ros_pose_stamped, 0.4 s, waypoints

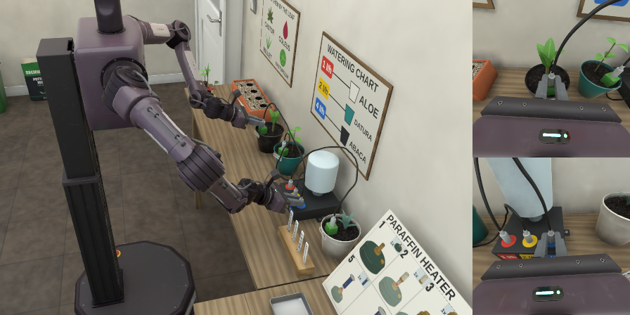R 584 -281 67, 91 5 -41, 7 -100 3, 13. L 578 131 132, 92 -7 -38, -7 -100 0, 13. Base. Camera 82 -1251 1000, 23 78 -58, 97 -26 3
right_pose: {position: {x: 0.5840, y: -0.2808, z: 0.0668}, orientation: {x: -0.838, y: -0.037, z: -0.545, w: 0.006}}
right_gripper: {position: 0.0135}
left_pose: {position: {x: 0.5785, y: 0.1311, z: 0.1323}, orientation: {x: 0.830, y: -0.029, z: 0.556, w: 0.020}}
left_gripper: {position: 0.0131}
base: {forward: 0.0000, left: 0.0000, turn_left: 0.000}

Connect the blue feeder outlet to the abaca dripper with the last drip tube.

right_pose: {position: {x: 0.5844, y: -0.2804, z: 0.0656}, orientation: {x: -0.841, y: -0.039, z: -0.540, w: 0.004}}
right_gripper: {position: 0.0265}
left_pose: {position: {x: 0.5790, y: 0.1308, z: 0.1312}, orientation: {x: 0.833, y: -0.030, z: 0.552, w: 0.021}}
left_gripper: {position: 0.0271}
base: {forward: 0.0001, left: 0.0000, turn_left: 0.000}
